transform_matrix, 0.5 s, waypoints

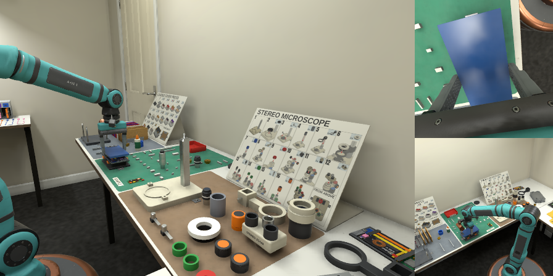R 488 -134 849, -1 1 -100, -73 68 1, 79. Base. Camera -507 -795 1182, 94 22 -24, 23 -97 0
matrix: -0.683 -0.730 -0.006 0.488 -0.730 0.683 0.008 -0.134 -0.002 0.010 -1.000 0.849; gripper: 0.079
base: 0.000 0.000 0.000

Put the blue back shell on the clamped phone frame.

matrix: -0.683 -0.730 -0.007 0.489 -0.730 0.683 0.020 -0.135 -0.010 0.019 -1.000 0.832; gripper: 0.075
